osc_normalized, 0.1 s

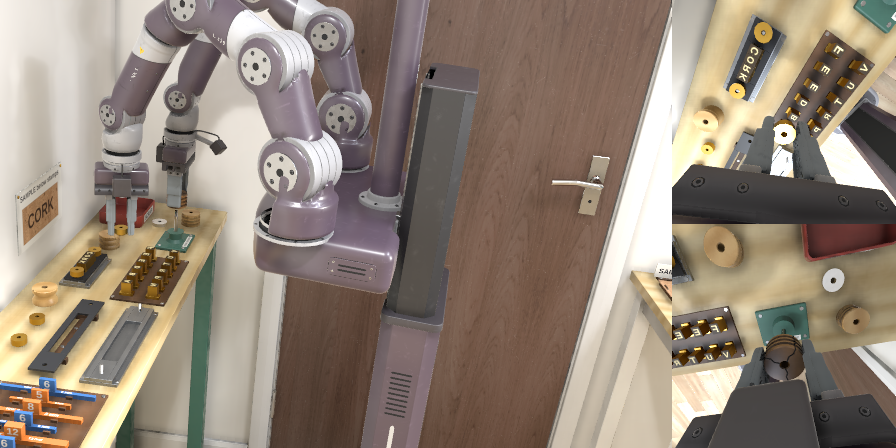R 400 -168 931, 1 0 -100, 14 -99 1, 43. L 420 58 944, 0 0 -100, -89 -46 0, 25. Base. Camera -162 1267 1529, 13 -92 -38, -97 -19 12

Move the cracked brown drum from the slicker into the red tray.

[0.038, -0.022, 0.062, 0.000, 0.000, 0.000, 0.28, 0.000, 0.000, 0.000, 0.000, 0.000, 0.000, 0.99, 0.000, 0.000, 0.000]
